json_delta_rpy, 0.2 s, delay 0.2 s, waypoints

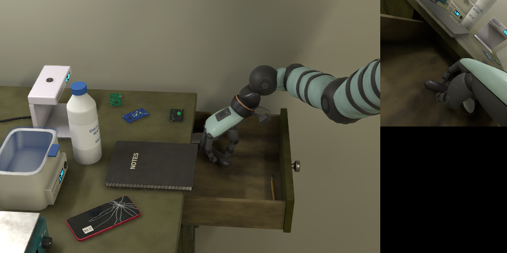R 354 -416 777, 0 0 -100, 96 29 0, 20, tips 16 29 123, 22 62 124, 5 66 125, -12 43 56, -28 40 51. Camera 321 820 1774, 7 -80 -59, -100 -8 -1

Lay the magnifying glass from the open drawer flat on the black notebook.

{"arm": {"position": {"x": -0.8, "y": 0.3, "z": 1.4}, "rotation": {"roll": 0.1, "pitch": 0.0, "yaw": -0.2}, "grip": 0.05, "thumb": {"thumb_x": 1.9, "thumb_y": 26.0, "thumb_z": -9.7}, "index": {"index_x": -0.8, "index_y": -11.4, "index_z": -4.0}, "middle": {"middle_x": 0.0, "middle_y": -15.3, "middle_z": -6.7}, "ring": {"ring_x": 0.1, "ring_y": 0.0, "ring_z": -0.1}, "little": {"little_x": 0.3, "little_y": -0.1, "little_z": 0.5}}}
